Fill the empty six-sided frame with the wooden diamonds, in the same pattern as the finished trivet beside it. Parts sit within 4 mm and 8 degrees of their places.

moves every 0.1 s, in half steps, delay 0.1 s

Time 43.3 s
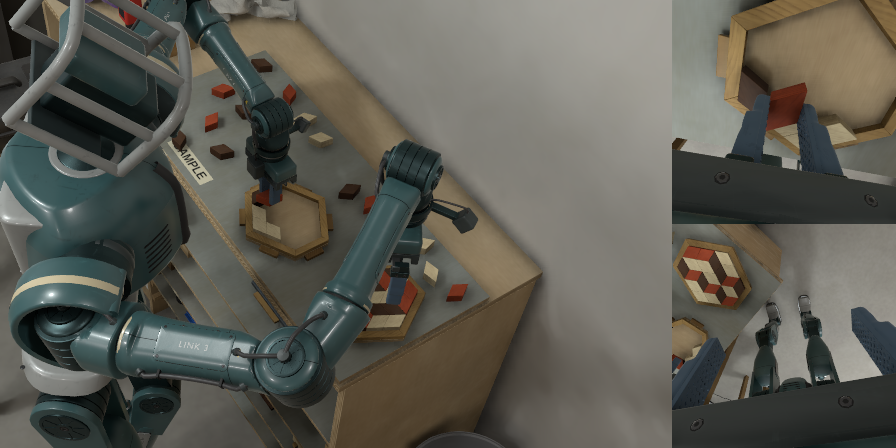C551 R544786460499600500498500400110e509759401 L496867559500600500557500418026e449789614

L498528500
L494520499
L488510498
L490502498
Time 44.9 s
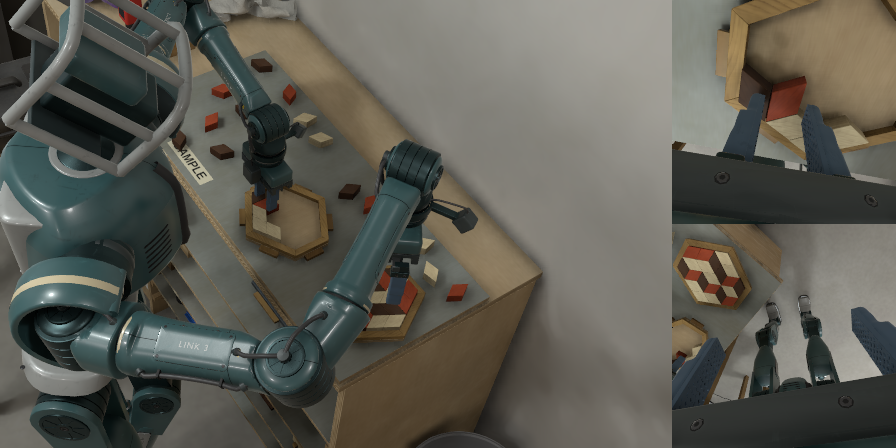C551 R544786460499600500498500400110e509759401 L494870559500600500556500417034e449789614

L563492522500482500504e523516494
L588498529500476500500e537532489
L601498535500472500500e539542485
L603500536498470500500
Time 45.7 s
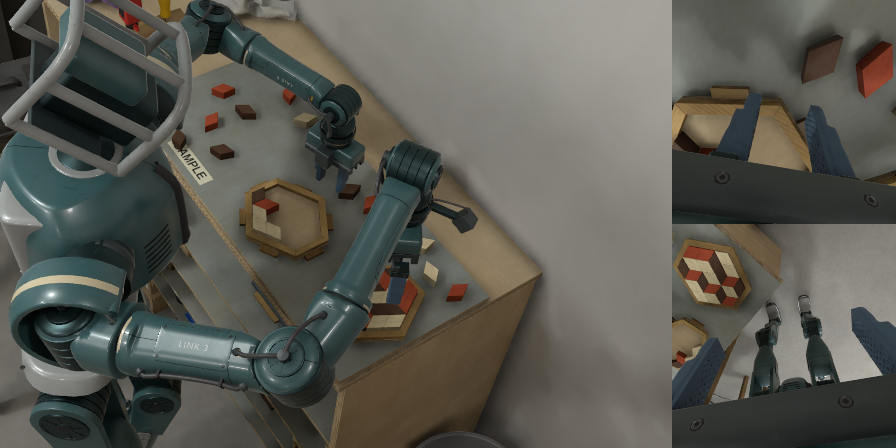C551 R544786460500600500498500400110e509759401 L529868571499600499580501440039e464802607

L531504510502492498500
L511502504
hold
hold
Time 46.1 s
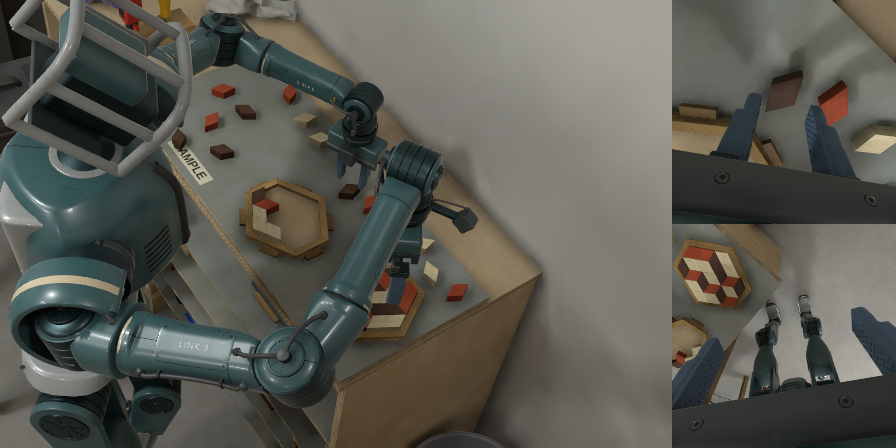C551 R544786460500600500498500400110e509759401 L538869574499600500585501447039e469805604

L500500500
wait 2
L500516500498502500500
L500532502498504500500
L498534502500504500500
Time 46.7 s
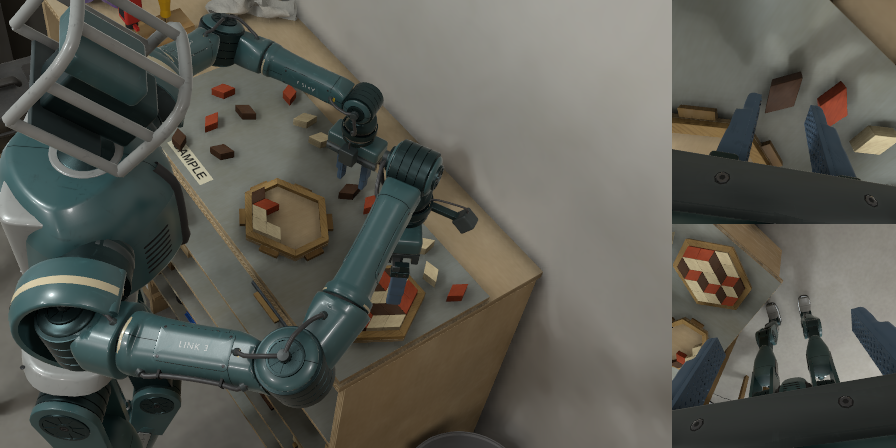C551 R544786460499600500498500400110e509759401 L538870574500600500585500447039e469806604

L498526500
L500514500
L500506500500500500482
hold
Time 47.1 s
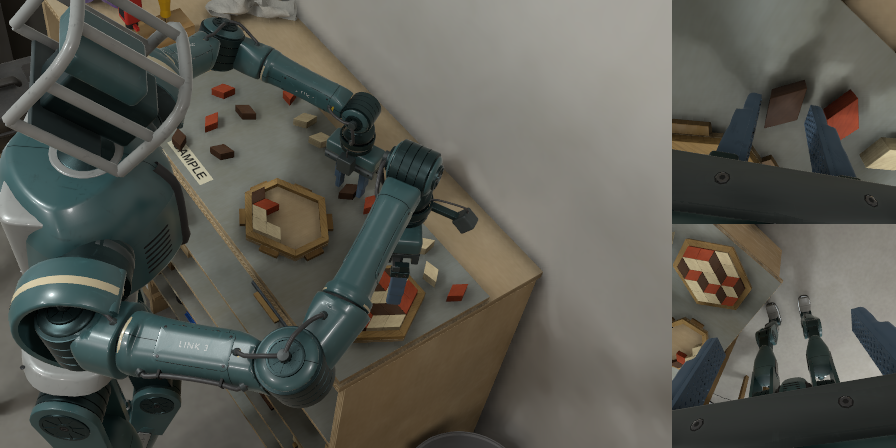C551 R544786460499600500498500400110e509759401 L537875574500600500584500445039e469807603

hold
hold
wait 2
L502498500500500500495
L500486500
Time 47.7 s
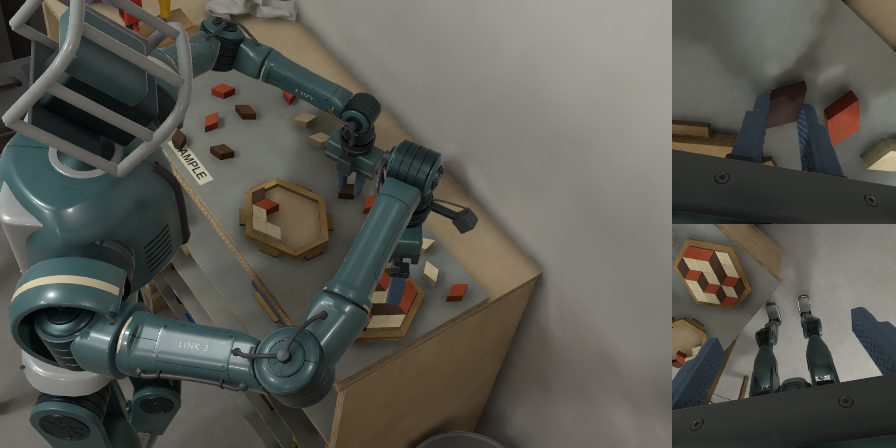C551 R544786460499600500498500400110e509759401 L537876574500600500584500445026e469807603

L500472500
L498458500500498500500
L493454495500496500500
L469466482500486500500
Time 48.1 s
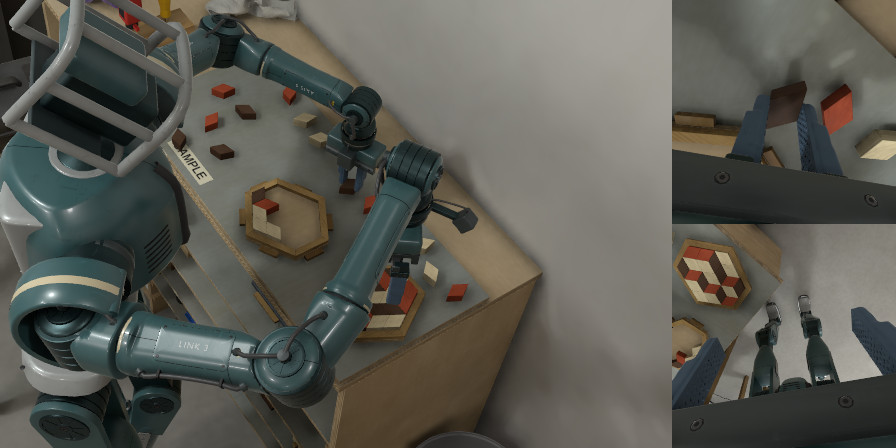C551 R544786460499600500498500400110e509759401 L537870574500600500584500445026e468805604

L445482469500472500500
L424494459500462500500
L413500453500456500500
L408504450500454502500
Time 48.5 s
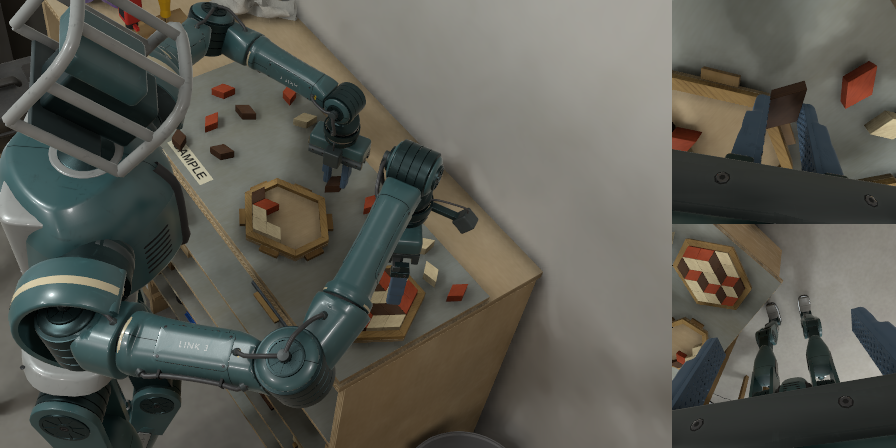C551 R544786460499600500498500400110e509759401 L527865568500600500592500462026e462801608

L410504450500454502500
L415506454500458500500
L424506459500462500500
L450506472500474502500
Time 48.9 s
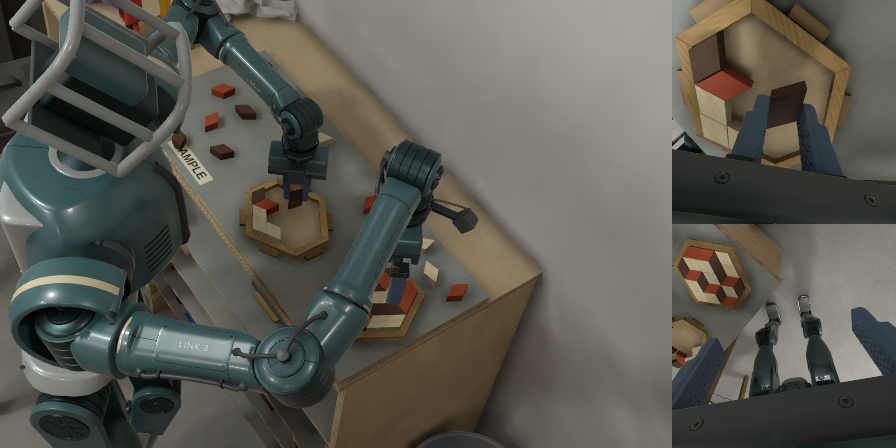C551 R544786460499600500498500400110e509759401 L507866558500600500600500494026e455797611

L474506485500486502500
L491504494
hold
hold
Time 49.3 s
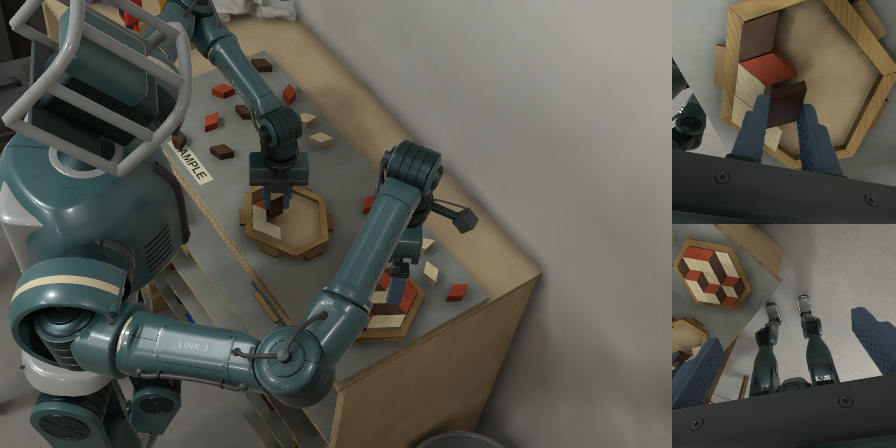C551 R544786460499600500498500400110e509759401 L500867554500600500600500507026e453797612

L500500500
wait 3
L502504502
L502510502
L502522500
L500532500
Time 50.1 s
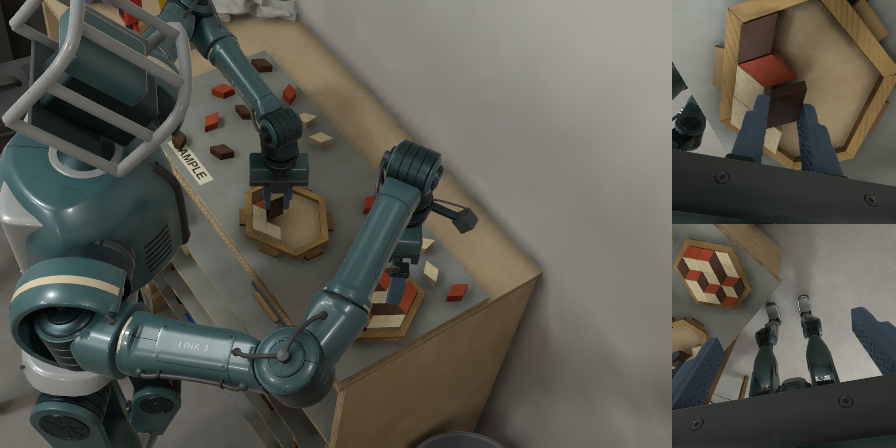C551 R544786460499600500498500400110e509759401 L500868554499600500600501507026e453797612

L492524499500500498500
L486510497
L490502498
L496500499
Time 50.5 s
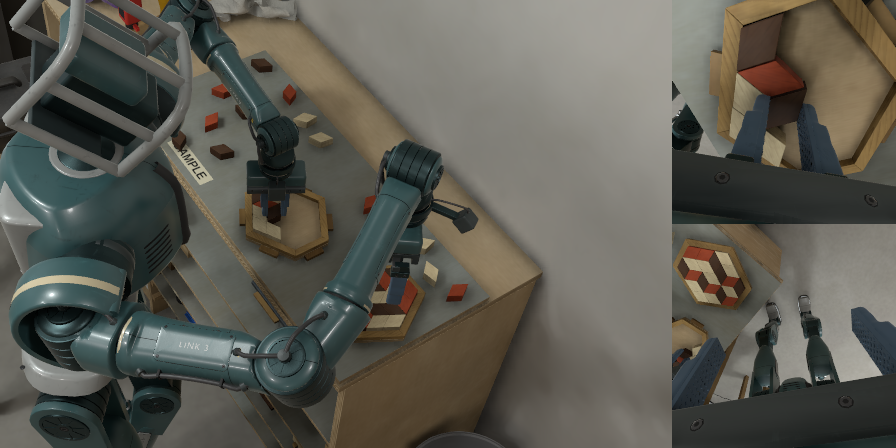C551 R544786460499600500498500400110e509759401 L498873554500600500600500507026e453799611

hold
hold
L500500500500500500514
L500500500500500500508
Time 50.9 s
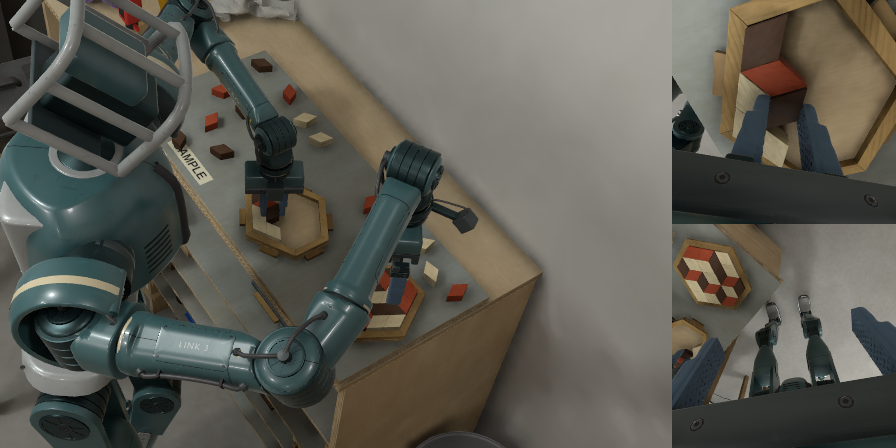C551 R544786460499600500498500400110e509759401 L498873554500600500600500507026e453798611

hold
hold
hold
L500492500
L500484500
